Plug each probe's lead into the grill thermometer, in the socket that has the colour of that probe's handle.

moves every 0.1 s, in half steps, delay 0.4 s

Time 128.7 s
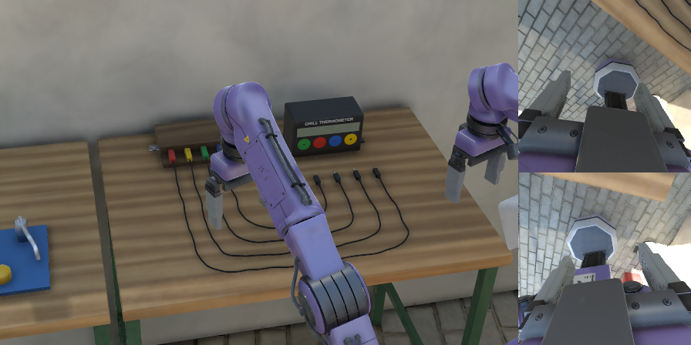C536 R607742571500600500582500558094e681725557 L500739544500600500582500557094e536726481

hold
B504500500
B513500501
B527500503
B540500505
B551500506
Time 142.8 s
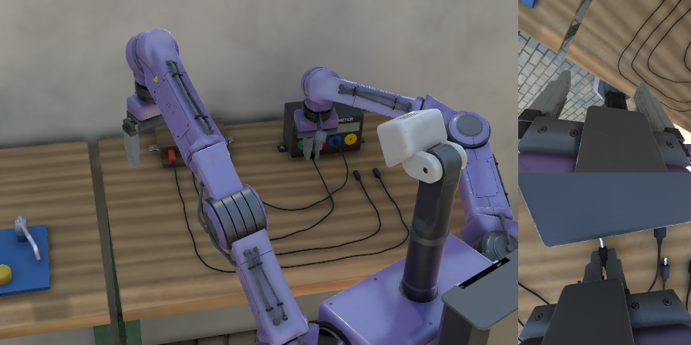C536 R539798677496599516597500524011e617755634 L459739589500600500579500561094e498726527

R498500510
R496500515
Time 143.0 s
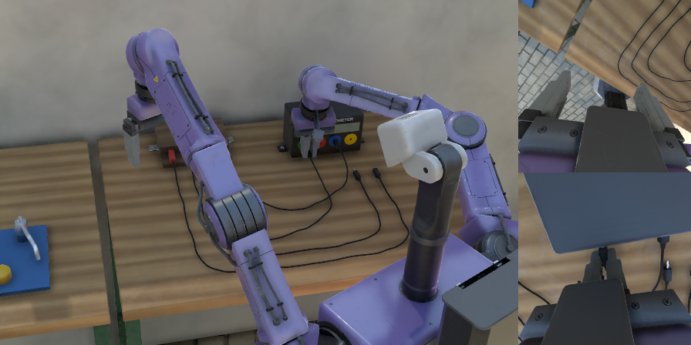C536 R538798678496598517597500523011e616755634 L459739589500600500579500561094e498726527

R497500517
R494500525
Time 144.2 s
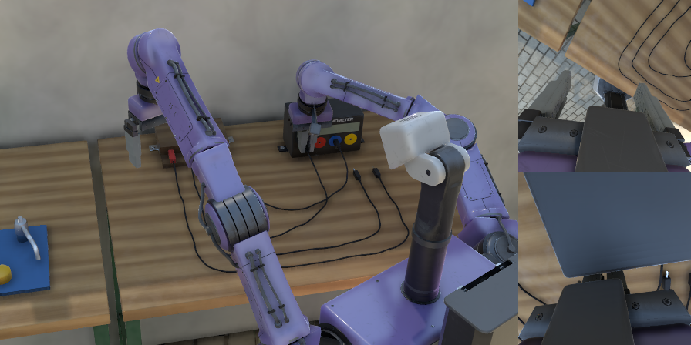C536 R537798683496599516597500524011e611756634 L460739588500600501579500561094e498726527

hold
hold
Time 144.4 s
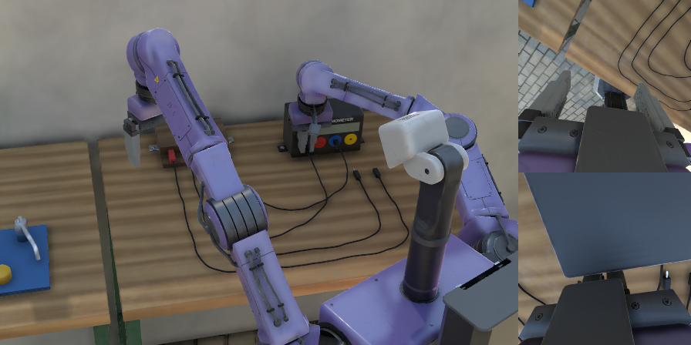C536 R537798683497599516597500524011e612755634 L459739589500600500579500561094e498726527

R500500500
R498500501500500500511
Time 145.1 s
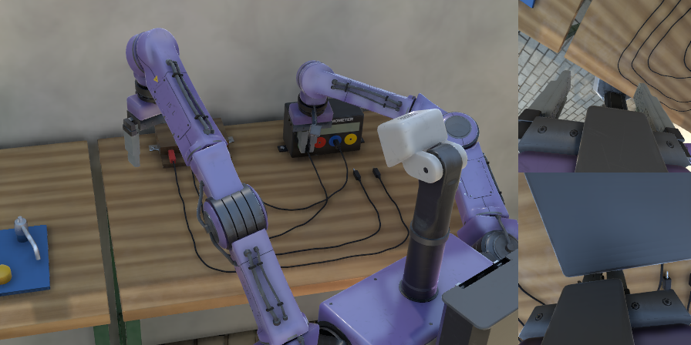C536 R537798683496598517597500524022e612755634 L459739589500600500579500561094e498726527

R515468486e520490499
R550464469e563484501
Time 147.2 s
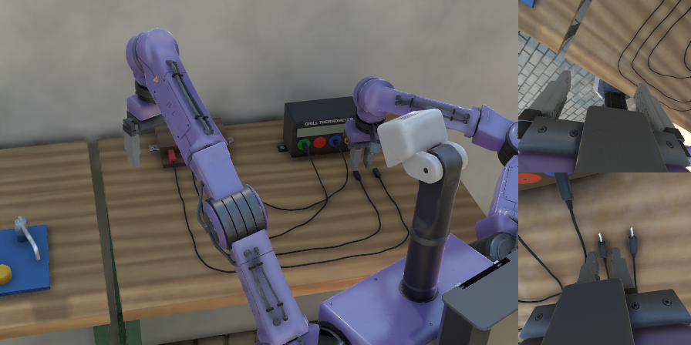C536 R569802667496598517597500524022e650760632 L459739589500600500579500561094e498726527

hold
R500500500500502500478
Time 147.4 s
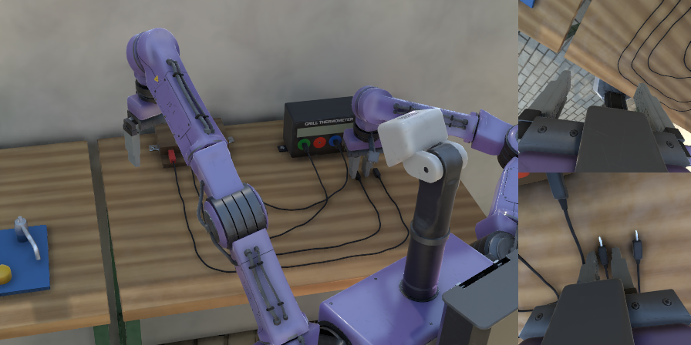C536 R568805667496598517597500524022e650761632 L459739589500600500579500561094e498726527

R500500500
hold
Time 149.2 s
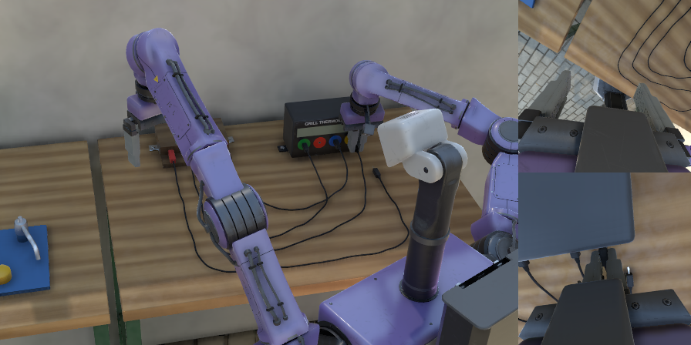C536 R567798685496598517597500524011e641758634 L459739589500600500579500561094e498726527

R497500512
R496500515e489508505
R493500523
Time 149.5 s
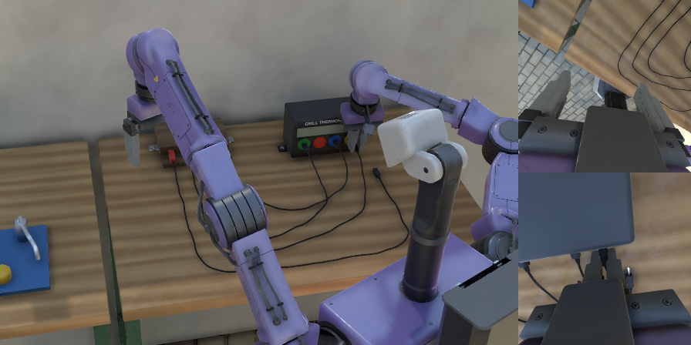C536 R567798685496598517597500524011e641758634 L459739589500600500579500561094e498726527

R492500530503500501500
R492500535
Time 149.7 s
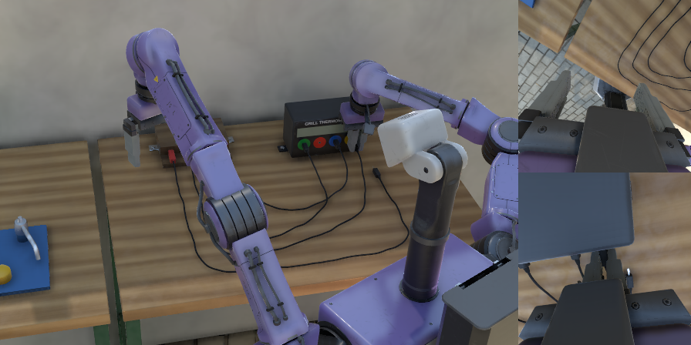C536 R567798686496598517597500523011e640758634 L459739589500600500579500561094e498726527

R492502535505500502500
R494502529
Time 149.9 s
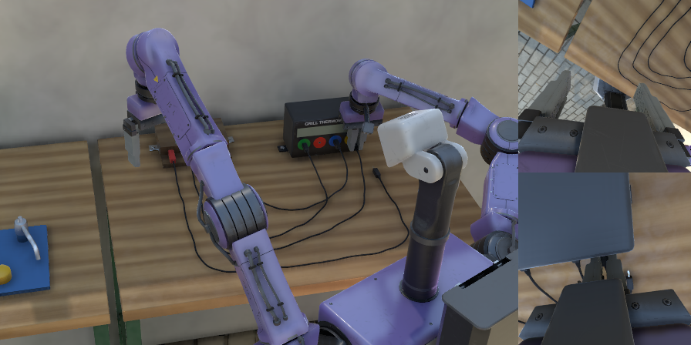C536 R567798687496598517597500523011e639758635 L459739589500600500579500561094e498726527

R496502524
R497502512504500500500
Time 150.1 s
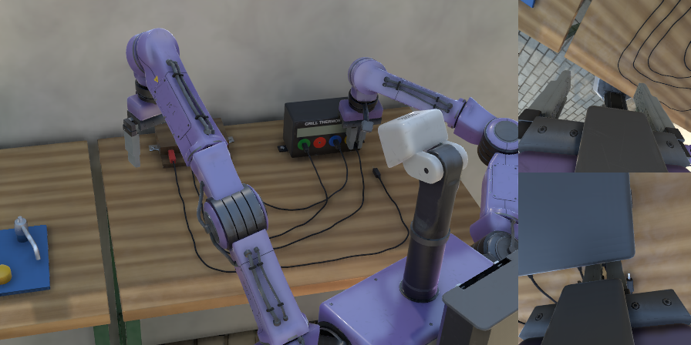C536 R567798689496599517597500523011e637759635 L459739589500600500579500561094e498726527

R500500500503500501500 L495504509
R501500497 L496504506
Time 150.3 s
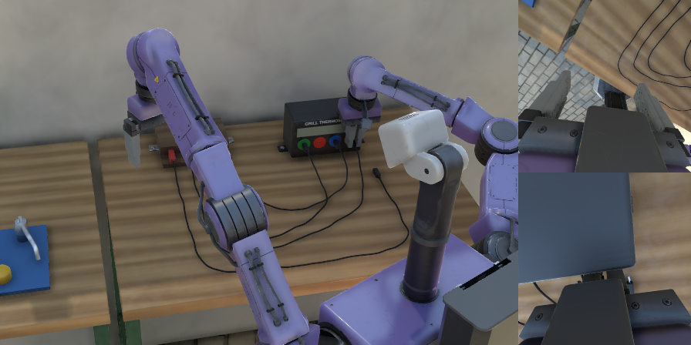C536 R566798690496599516597500524011e636759635 L460739588500600501579500561094e498726527

hold
R500500500 L500500500
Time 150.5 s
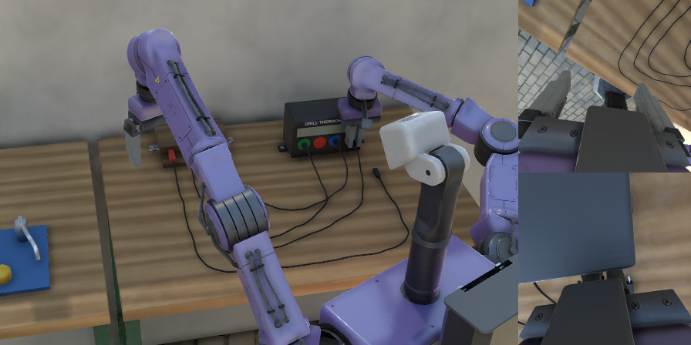C536 R566798690496599516597500524011e636759635 L460739588500600501579500561094e498726527

R500500500500500500500
L501500502
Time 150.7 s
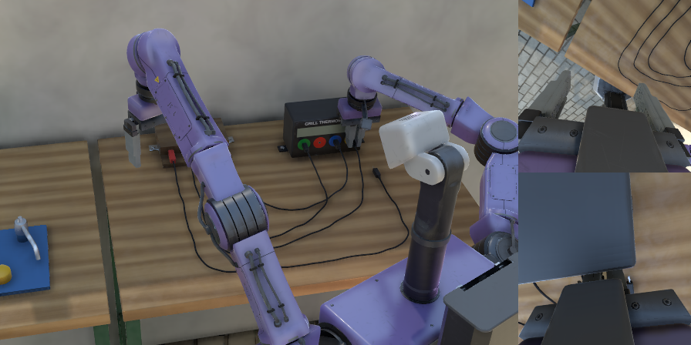C536 R566798690496599517597500524011e637758635 L459739589500600500579500561094e498726527

hold
hold
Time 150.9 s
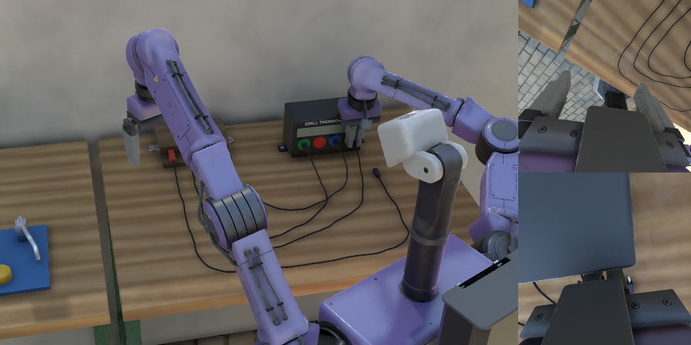C536 R566798690496598517597500524011e638758635 L459739589500600500579500561094e498726527

hold
R500500500500500500511
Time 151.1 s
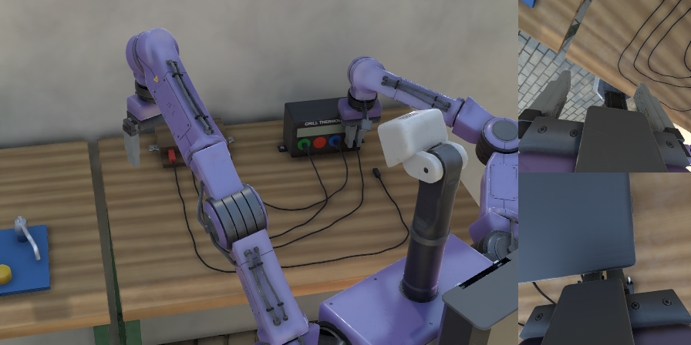C536 R566798690496598517597500524011e638758635 L459739589500600500579500561094e498726527

hold
hold
hold
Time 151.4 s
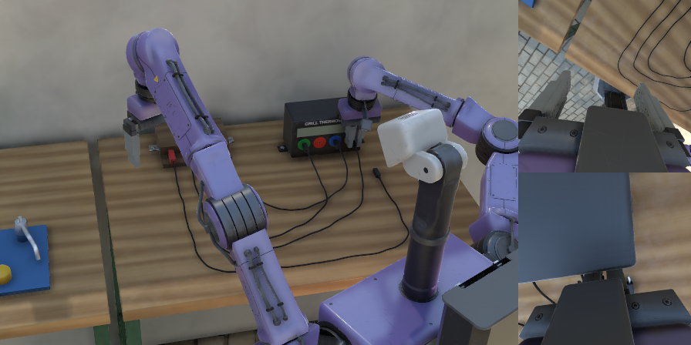C536 R566798690496598517597500524011e638758635 L459739589500600500579500561094e498726527

R500490496
R504474489
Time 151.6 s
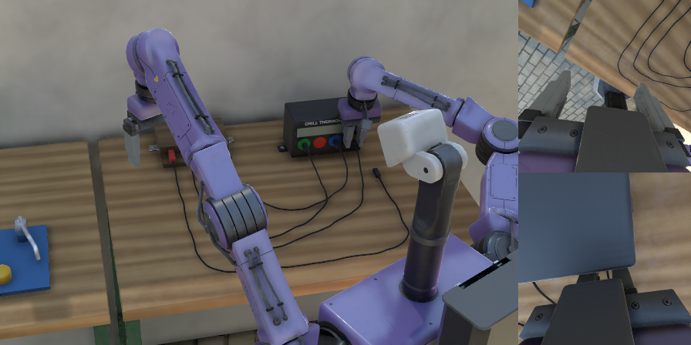C536 R566798690496598517597500524022e638758635 L459739589500600500579500561094e498726527

R521464465
R547466431e566498481
R568476405e594508475
R576484395e602520471
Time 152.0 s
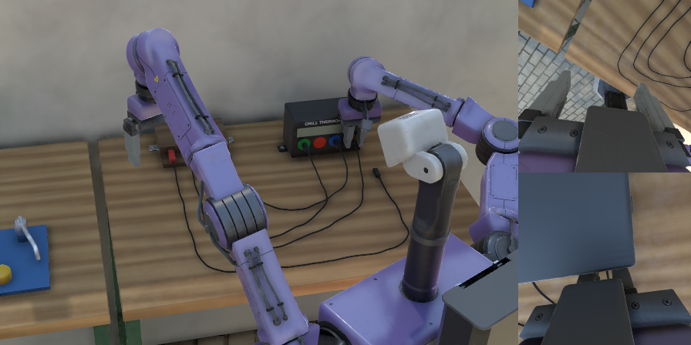C536 R566797689496598517597500523022e638758635 L459739589500600500579500561094e498726527

R564490411
R539496443
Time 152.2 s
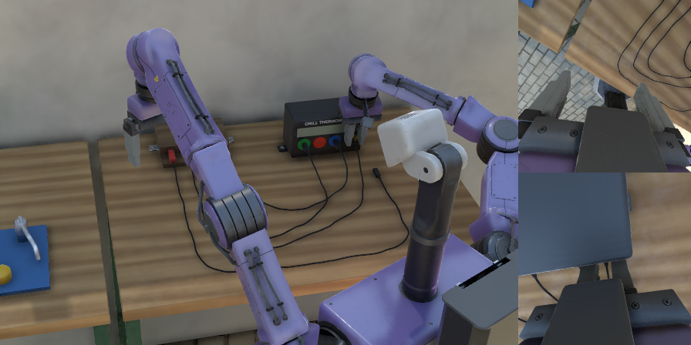C536 R568794687496598517597500524022e642757633 L459739589500600500579500561094e498726527

hold
hold
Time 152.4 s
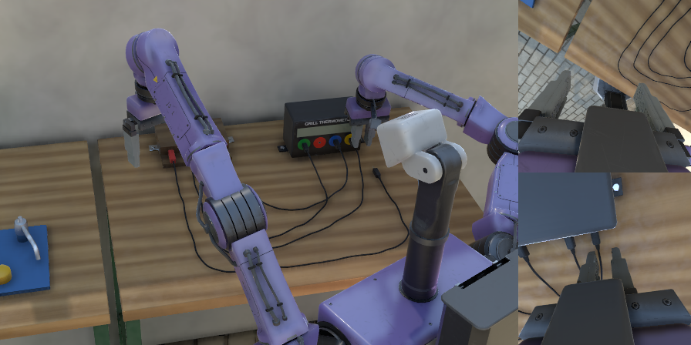C536 R573792679496598518597500524022e650758631 L459739589500600500579500561094e498726527

R502500499
hold
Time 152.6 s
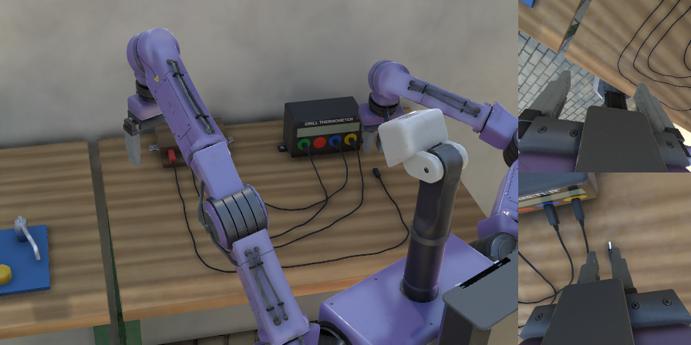C536 R579791672495598518597500524022e656760629 L460739589500600500579500561094e498726527

hold
hold
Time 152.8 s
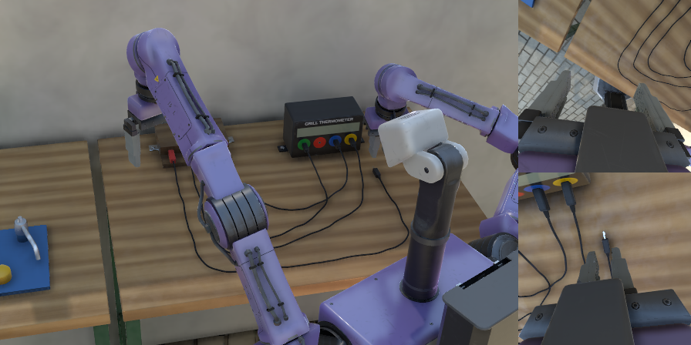C536 R580791670496598518597500524022e657760629 L459739589500600500579500561094e498726527

R500542500
R502580499
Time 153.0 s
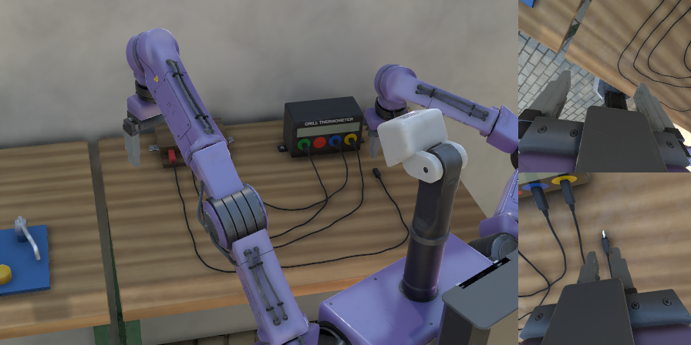C536 R580791670496598517597500524022e657760629 L459739589500600500579500561094e498726527

R502592499500498500500
R502572499
R500542500
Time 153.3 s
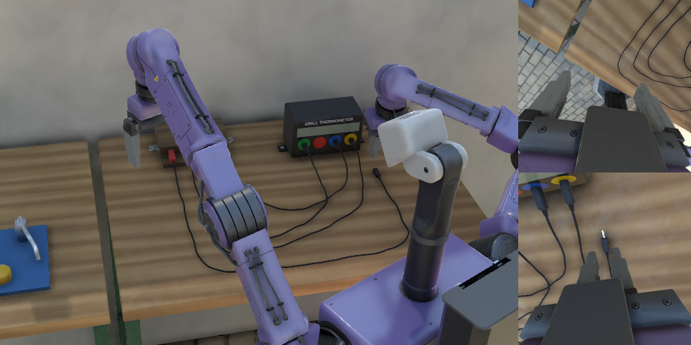C536 R580791670496598517597500524022e657760629 L459739589500600500579500561094e498726527

R499522498
hold
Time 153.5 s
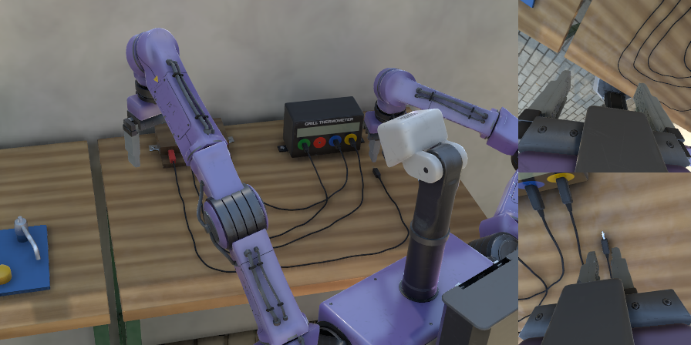C536 R580798670496598517597500523022e658763629 L459739589500600500579500561094e498726527

R500504500
hold
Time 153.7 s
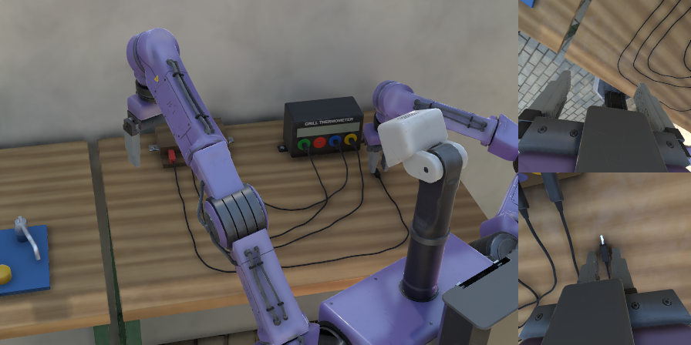C536 R580805670496598517597500524022e659765629 L459739589500600500579500561094e498726527

R500500500500500500478
hold
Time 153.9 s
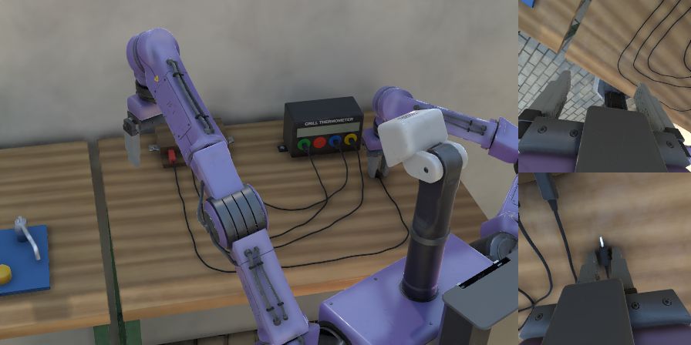C536 R580806670496598517597500524022e659765629 L459739589500600500579500561094e498726527

hold
hold
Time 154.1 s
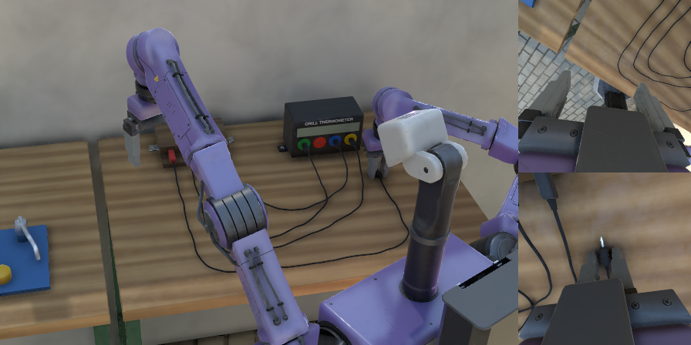C536 R580806670496598517597500524022e659765629 L459739589500600500579500561094e498726527

hold
hold
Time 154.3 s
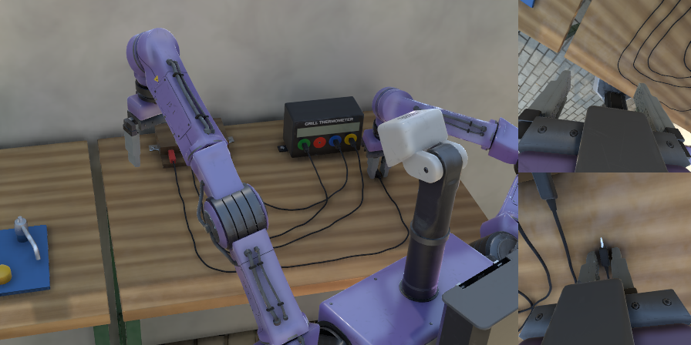C536 R580806670496598517597500524011e659765629 L459739589500600500579500561094e498726527

R492478502
R480456505
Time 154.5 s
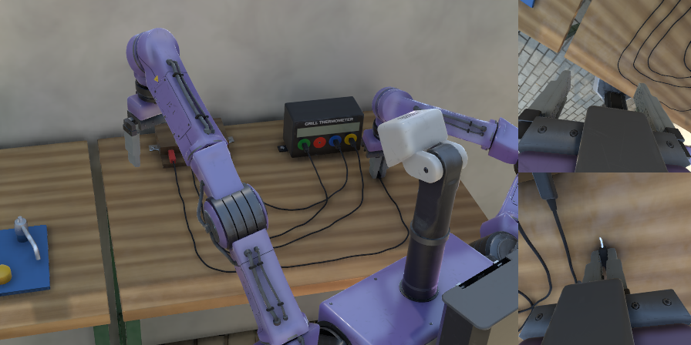C536 R580806670496598517597500524011e659765629 L459739589500600500579500561094e498726527

R460436513
R438430519e432456515
R416442525e412458520
R400458528500502500500
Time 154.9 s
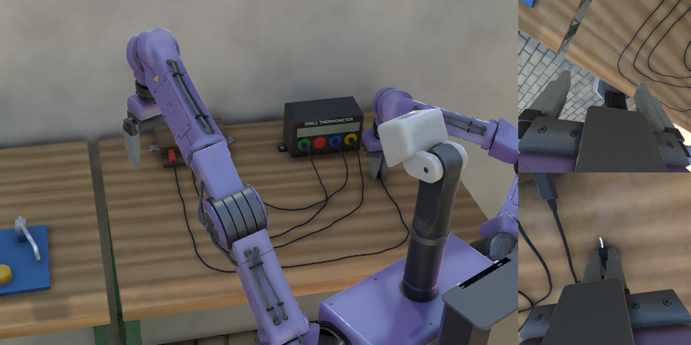C536 R580805670496598517597500524011e658764630 L460739589500600500579500561094e498726527

R389478531
R389492533
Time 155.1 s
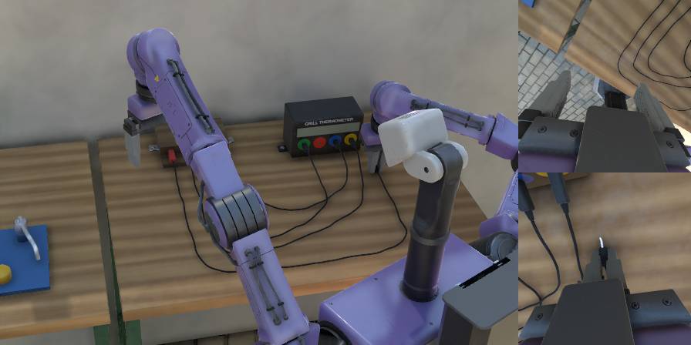C536 R576799671496598517597500524011e653760631 L460739589500600500579500561094e498726527

R403512529
R426528522
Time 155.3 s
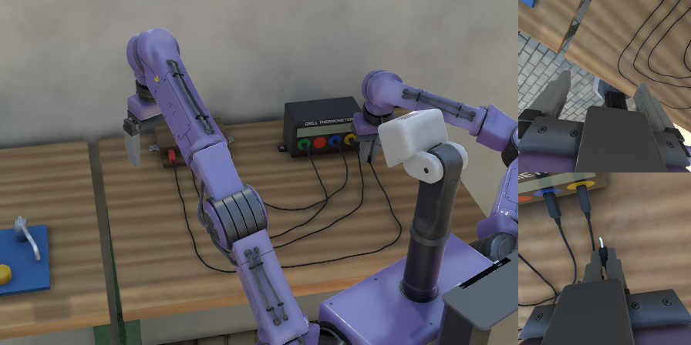C536 R570795673496598517597500524011e645756632 L459739589500600500579500561094e498726527

R452532516
R473526513
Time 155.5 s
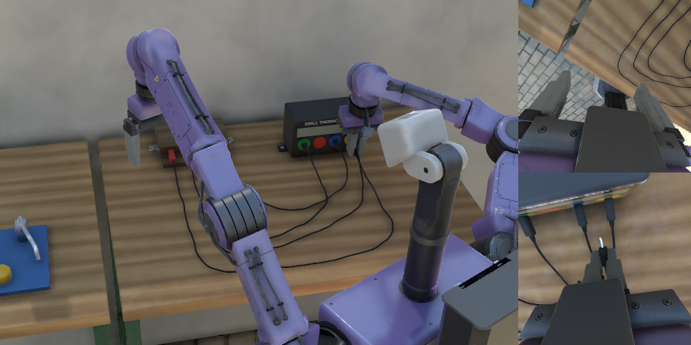C536 R561793676497599516597499524011e636754633 L459739589500600500579500561094e498726527

R486516509
hold
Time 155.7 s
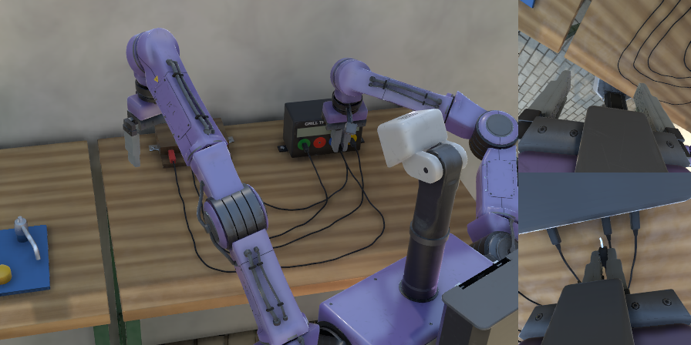C536 R553793678497599517597499523011e628753634 L459739589500600500579500561094e498726527

hold
hold
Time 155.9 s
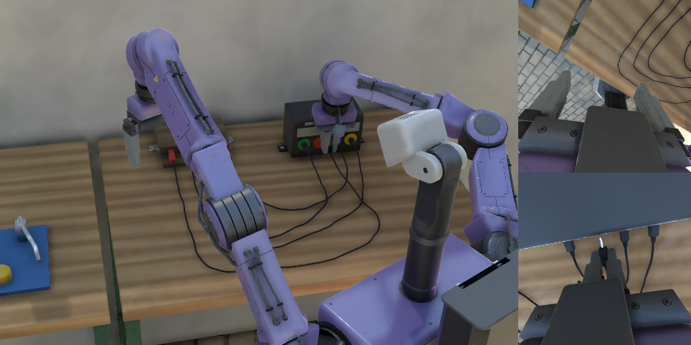C536 R549796679496599517597499523011e626754634 L459739589500600500579500561094e498726527

hold
R500500504e497508504
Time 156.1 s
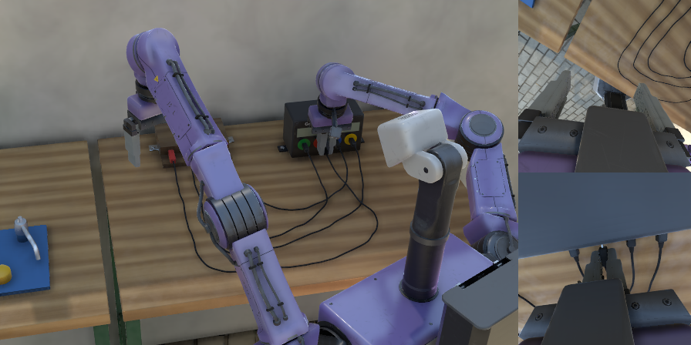C536 R548797680496598517597500523011e625754635 L459739589500600500579500561094e498726527

R500500509
R498500514
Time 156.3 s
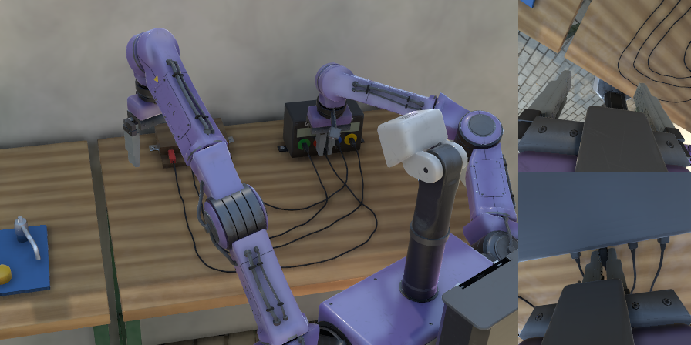C536 R548798680496598517597500523011e625754635 L459739589500600500579500561094e498726527

R497500517
R493500523
R492500530503500501500
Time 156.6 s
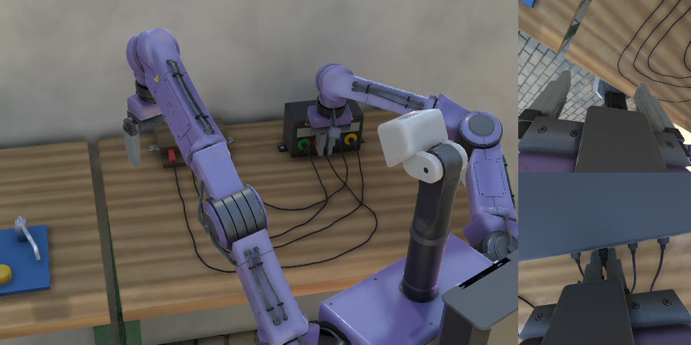C536 R548798681496598517597500523011e625755635 L459739589500600500579500561094e498726527

R492500535
R491502537505500502500
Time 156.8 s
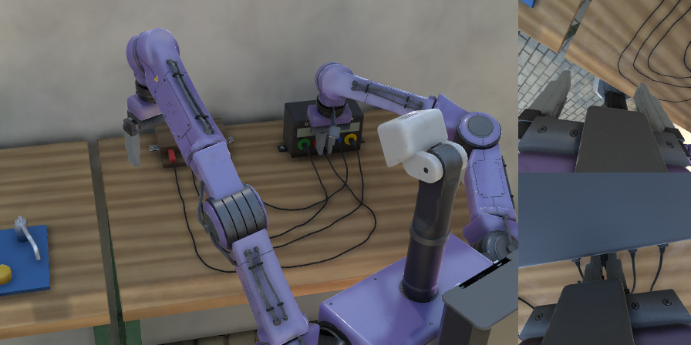C536 R548798682496598517597500524011e624756635 L459739589500600500579500561094e498726527

hold
R496502524
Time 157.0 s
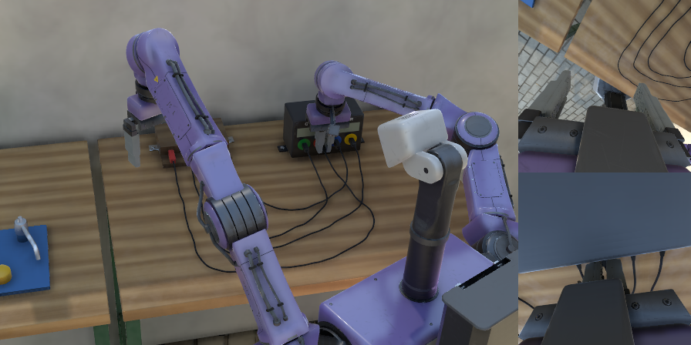C536 R547798683496599517597500524011e622756635 L460739589500600500579500561094e498726527

R499502512505500502500
R500500500503500501500 L495504509
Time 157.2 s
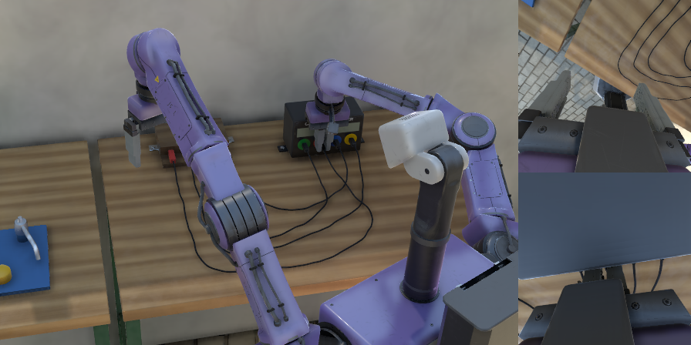C536 R547797685496599516597500524011e620756635 L460739588500600500579500561094e498726527

R501500497 L496504506
R501500497 L497502504
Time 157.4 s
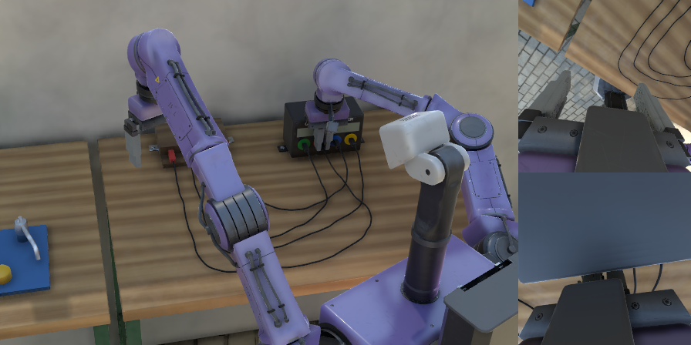C536 R547797685496599516597500524011e620756635 L460739588500600501579500561094e498726527

hold
L500500500
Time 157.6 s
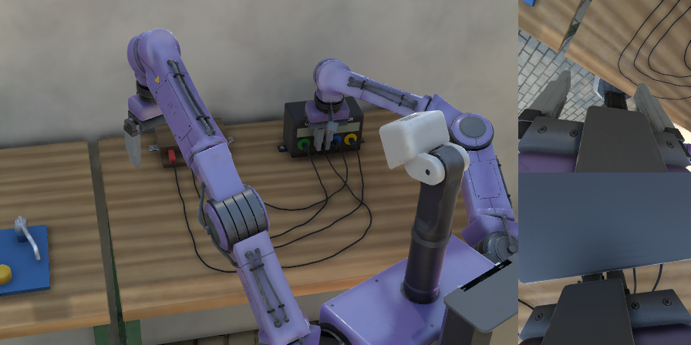C536 R547798685496599516597500524011e621756635 L460739588500600500579500561094e498726527

hold
hold
